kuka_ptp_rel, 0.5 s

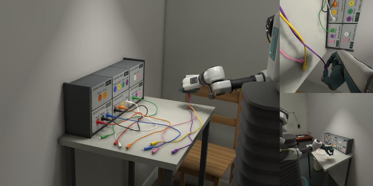R joints -27 42 112 -23 -51 16, 358 -499 78, 13 -76 -64, 99 16 2, 1, tips 18 34 106, 19 57 108, 6 45 64, -10 43 56, -22 42 51. Torso joints 439. Base. Camera 341 1275 621, 14 -94 -30, -99 -16 2

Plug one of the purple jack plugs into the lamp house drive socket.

PTP_REL {A1 12.37, A2 1.70, A3 -3.74, A4 25.26, A5 10.22, A6 -31.21}
GRIP(0.0)
SET_thumb({thumb_x 0.0, thumb_y 4.9, thumb_z -2.1})
SET_index({index_x 0.3, index_y -4.1, index_z -2.9})
SET_middle({middle_x 0.0, middle_y 0.0, middle_z -1.1})
